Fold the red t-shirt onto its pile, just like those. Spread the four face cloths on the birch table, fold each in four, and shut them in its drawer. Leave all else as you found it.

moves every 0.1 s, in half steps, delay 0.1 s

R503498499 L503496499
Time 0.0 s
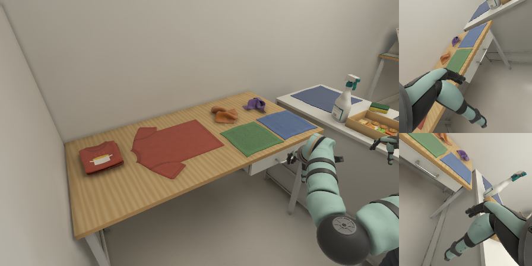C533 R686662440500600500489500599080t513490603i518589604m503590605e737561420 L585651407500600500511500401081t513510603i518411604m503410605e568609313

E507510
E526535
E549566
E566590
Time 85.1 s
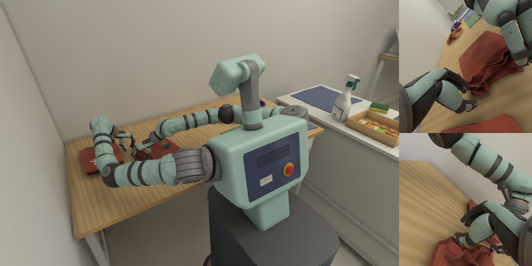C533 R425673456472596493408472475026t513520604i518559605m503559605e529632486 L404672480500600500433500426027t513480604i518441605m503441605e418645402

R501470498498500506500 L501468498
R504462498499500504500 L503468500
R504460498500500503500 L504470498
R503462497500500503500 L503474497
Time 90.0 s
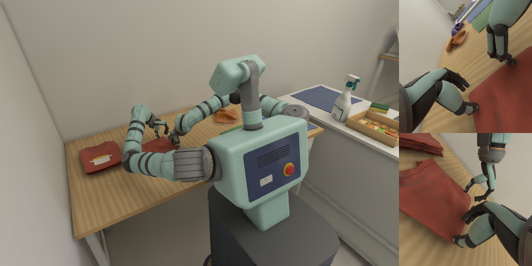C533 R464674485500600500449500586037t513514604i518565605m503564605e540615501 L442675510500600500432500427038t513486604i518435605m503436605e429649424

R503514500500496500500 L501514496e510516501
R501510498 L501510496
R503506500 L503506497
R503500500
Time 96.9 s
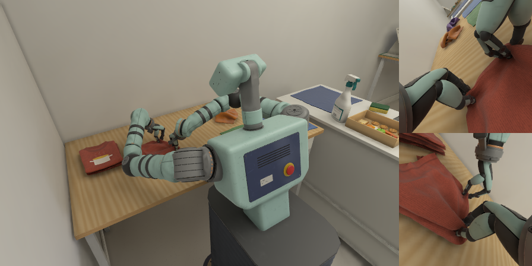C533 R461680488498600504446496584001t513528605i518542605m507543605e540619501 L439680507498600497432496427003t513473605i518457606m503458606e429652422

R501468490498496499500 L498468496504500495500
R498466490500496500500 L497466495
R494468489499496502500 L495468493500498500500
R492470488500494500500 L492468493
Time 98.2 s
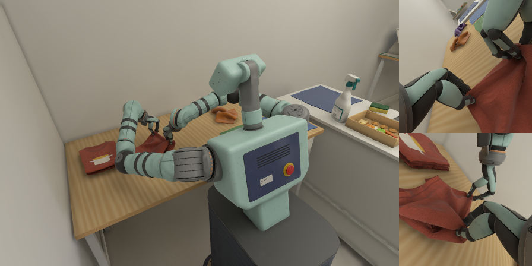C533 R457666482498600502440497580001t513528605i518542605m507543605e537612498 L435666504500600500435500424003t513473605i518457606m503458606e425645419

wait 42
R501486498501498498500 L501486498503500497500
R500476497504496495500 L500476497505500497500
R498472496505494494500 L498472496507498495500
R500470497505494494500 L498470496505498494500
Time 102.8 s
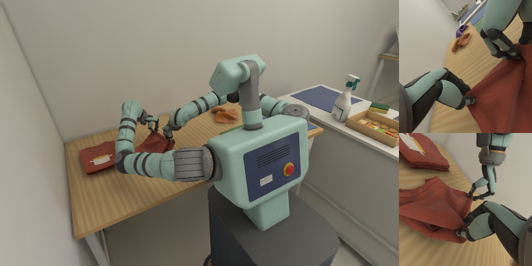C533 R456664482500600504438497579001t513528605i518542605m507543605e537610497 L435664504502600502435502424003t513473605i518457606m503458606e424645419

R500468500505496494500 L500468497505498494500
R498466499508496494500 L498468499507498492500
R498464499508494494500 L497466497507498492500
R498460499507492495500 L498464496508498494500
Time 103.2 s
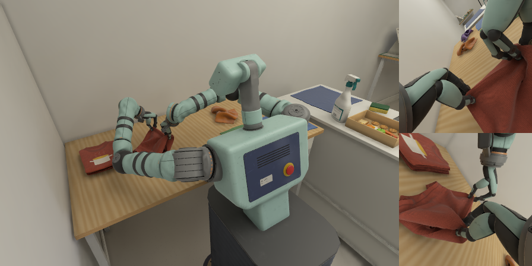C533 R456658482505600509435497576001t513528605i518542605m507543605e535606495 L434658504507600506436509423003t513473605i518457606m503458606e423643418

R501460498507492495500 L501462498508498494500
R503458500507492495500 L501462498508496494500
R502458501507492495500 L501460498507496492500i496526485
R503454503507492498500 L501456498507496492500
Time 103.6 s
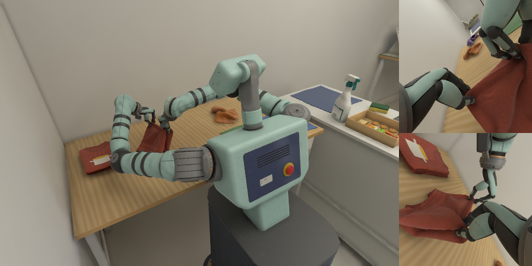C533 R455649482508599514431496572001t513528605i518542605m507543605e535602493 L433650503512599513439517423003t513473605i518457606m503458606e422642416

R506450502508492499500 L500454500508494494500m501514492
R507448504508490499500 L502454501507494495500
R508448507507490501500 L502452501508494494500
R509446508507490504500 L500452500508492494500
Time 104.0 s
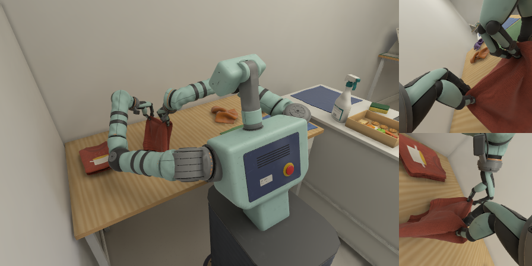C533 R455639483509597521426492567001t513529605i518542606m507543605e536596493 L433641504516597518443524422003t513473605i518457606m504458606e421639416

R509448508509490502500 L500456500507492495500
R510452506509490502500 L503458500508492494500
R509458508509490502500 L501462498508490494500
R509466508509490502500 L501468498507488495500
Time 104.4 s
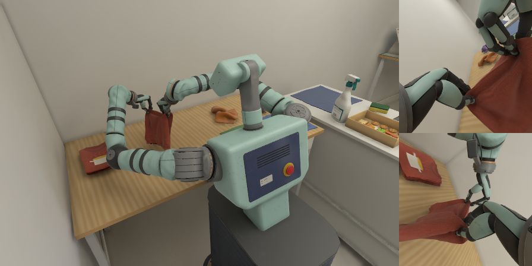C533 R457628486505596527421487560001t514529605i518542606m507543605e540591494 L433632504519595525449531420003t513473605i518458606m504458606e420636415

R509470508509490502500 L501472498507488495500
R506472508509488502500i497476486 L501474496507486495500i496525486
R506476508509488502500 L500476494505484494500e500508494
R508478509510490504500 L498478496505484494500
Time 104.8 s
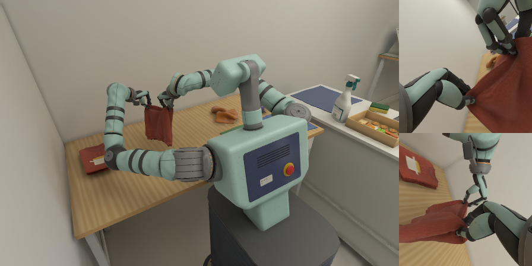C533 R457622488501594534417482552001t514529605i518542606m507543605e543590496 L432626504520593532458537417003t513473605i518458606m504458607e419635413

R506478511510490504500 L497480495507482495500
R506478511509490502500 L497480492505480497500
R506480511509490502500 L497482492505480497500
R506482511507490504500 L497482495505480497500
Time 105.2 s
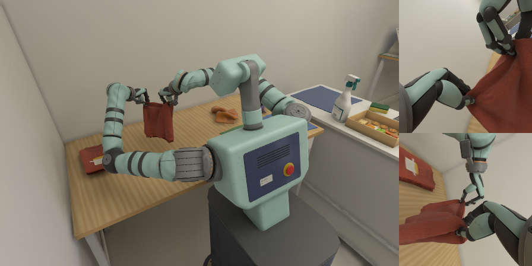C533 R458618491496591541413477544001t514529605i518543606m507543605e546589498 L431622503519591538472542414003t512473605i518458606m504458607e418636410

R505482510507490504500 L497484495505480497500
R504484511509490502500 L497486492507480498500
R504486511507490504500 L497486492507480498500
R502488510506492502500 L497488495505480497500
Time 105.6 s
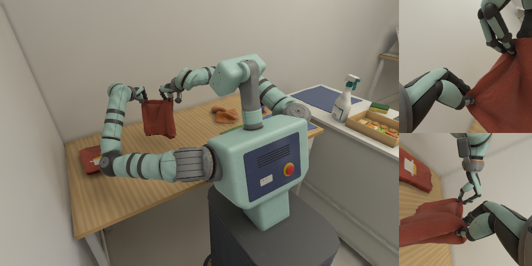C533 R458614493491589546411472535001t514529605i518543606m507544605e548590501 L430619502514588545487547413003t512473605i518458606m504457607e417636406

R502488510507492501500 L498488496505482497500
R502488510507490501500 L498488493507482498500m501515491
R502490507506490502500 L498488493506482500500
R501490508506492502500 L500490494506482500500
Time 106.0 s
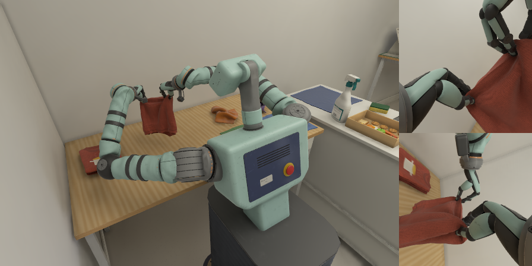C533 R458612496486586549409470528001t514529605i518543606m507544605e551591503 L428617501509586551501551414003t511473605i518458606m504457607e416636402

R501490508504492501500 L500490494506484500500t506463481
R501490508504492501500 L500490494506484500500
R501490508504492501500 L501490493506484500500i496525485
R501490508503492503500 L501492493506484500500
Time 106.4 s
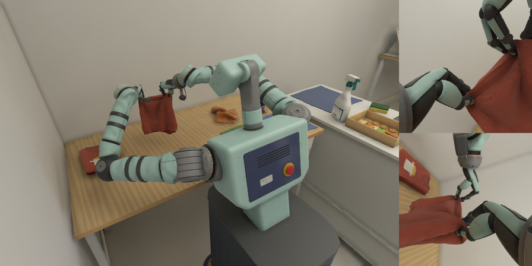C533 R457611498482584552408468521001t514529605i518543606m507544605e552593504 L427615500503584555512554417003t511473605i518458605m502457607e416636400

R501492508505494504500 L500492494506484500500
R501492508504494501500 L501492496506484500500
R499492507504494501500 L502492494506486500500i496524486
R500494506504494501500 L501492493504488501500
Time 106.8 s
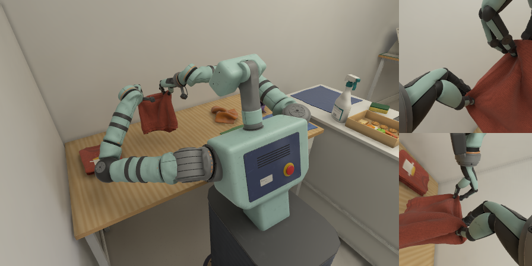C533 R456609500479582553407466515001t514529605i518543606m507544605e553594506 L426614499496581558523558421003t510473605i518459605m502457607e416637399

R500494506504494501500 L500494494504486501500
R500494506502494501500 L502494494504486501500
R502496507502494501500 L502494494503488500500
R502494507503494500500 L501494496504490501500
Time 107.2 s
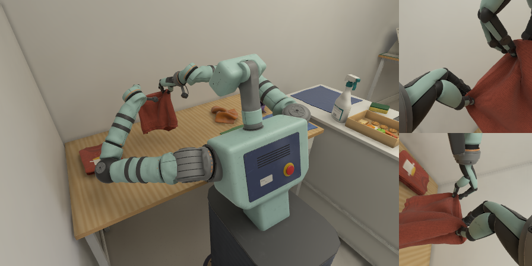C533 R455609502476581554407465510001t514529605i518543606m507544605e554595507 L426613498490579561530560426002t510473605i518459605m502457607e416637399

R500494506503496500500 L501494496504490501500
R499496504502496501500 L502496494503490500500
R500496503502496501500 L502496494503490500500
R502496504503496500500 L503496497503492500500
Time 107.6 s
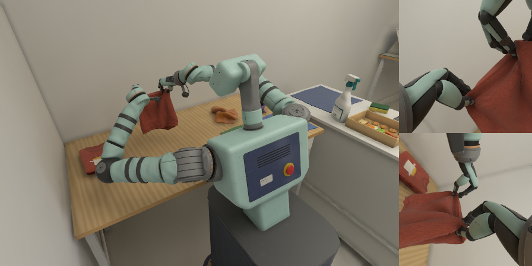C533 R455609504474580554406465506001t514529605i518543606m507544605e555596507 L425613498485577562536562430002t510473605i518459605m502457607e416637400

L504496498502496501500
hold
hold
hold
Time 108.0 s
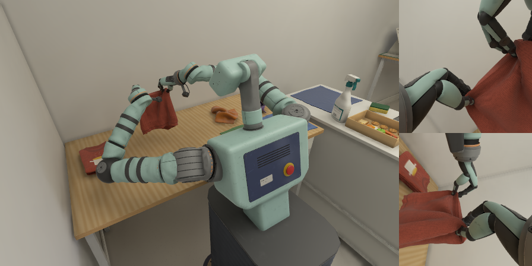C533 R454608504473579555406465503001t514529605i518543606m507544605e555596508 L425613497483577562538563433002t510473605i518459605m502457607e416638400

hold
hold
hold
hold
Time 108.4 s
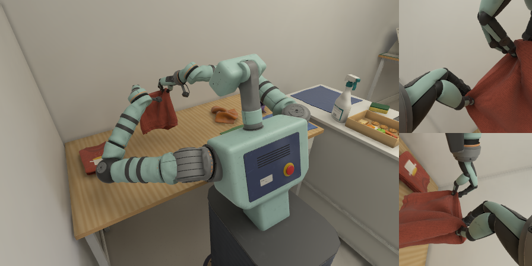C533 R454608504473579555406465504001t514529605i518543606m507544605e555596508 L425613497483577562538563433002t510473605i518459605m502457607e416638400

hold
hold
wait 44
R503496500 L502496501
R498496509502498501500 L498496509
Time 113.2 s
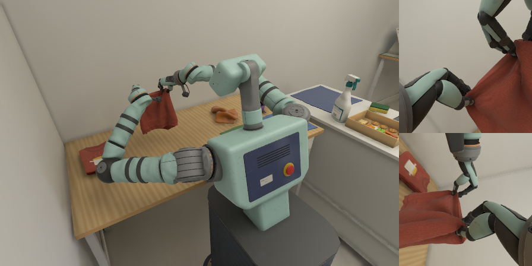C533 R454608504473579555406465504001t514529605i518543606m507544605e555596508 L425613497483577562538563433002t510473605i518459605m502457607e416638400

R493498518504498501500 L494498516502498501500
R490500523506498500500 L490498523
R489498528507498501500 L488498526503498503500
R486498528507498501500 L486496528
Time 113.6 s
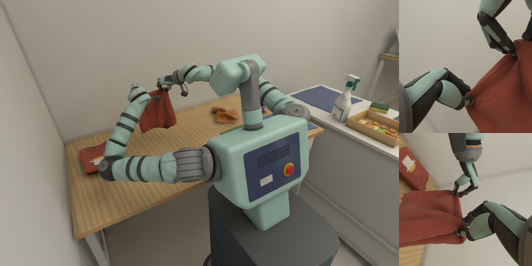C533 R452609509472577557406465501001t514529605i518543606m507544605e555597508 L423613502482576562539564433002t510473605i518459605m502457607e417638403

R485498532507496501500 L487496531503498503500
R484498534507496501500 L484498534503498503500
R484498537509496502500 L483498535503498503500
R483498538509496502500 L483498535503498503500
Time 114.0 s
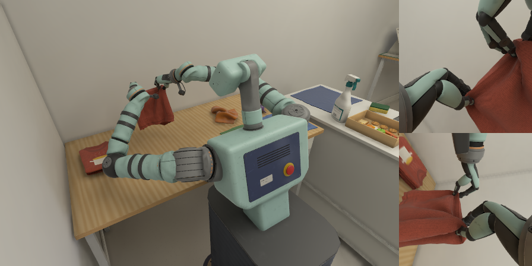C533 R448609517471574560406465497001t514529605i518543606m507544605e553600507 L418613509480575563539565435002t510473605i518459605m502457607e418639408

R481498537509498502500 L483496538503498503500
R481498537510498501500 L481496537503496503500
R484498537510496501500 L483498535505496504500
R486498535509496502500 L484498534
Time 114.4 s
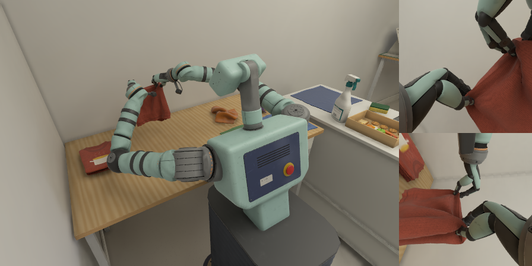C533 R443609526469570564406465493001t514530605i518543606m507544605e550602506 L413614518477573564539567437002t510473605i518459605m502457607e420639414

R485498532506496502500 L485496532503498503500
R487498531507498501500 L488496529503498503500
R488498526507498501500 L488496526
R490498523506498502500 L489496522503498503500
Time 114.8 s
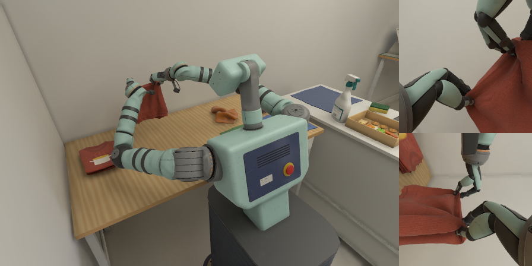C533 R438610534467566567407465489001t514530605i518543606m507544605e547603505 L409614526475572565539569439002t510473605i518459605m502457607e423639420

R494498519506498502500 L493498518
R499498510 L499496510
Li496524486
hold
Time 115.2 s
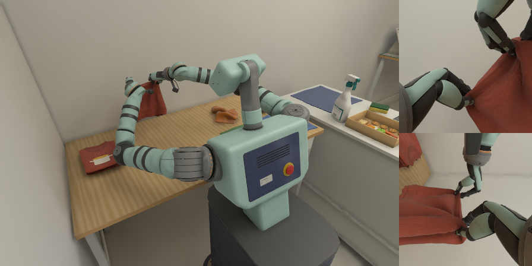C533 R436610537466564569407465487001t514530605i518543606m507544605e545604503 L408614529474571566538570440002t510473605i518459605m502457607e424638423

L503496497
R504496498
R504496498
Le509512511
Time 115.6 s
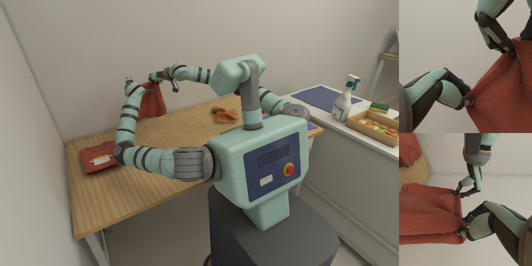C533 R436610537466564569407465487001t514530605i518543606m507544605e545604503 L407614529474571566538570440002t510473605i518459605m502457607e424638423

Le525534527
Le541546538
L503496500e550546543
Le553542546
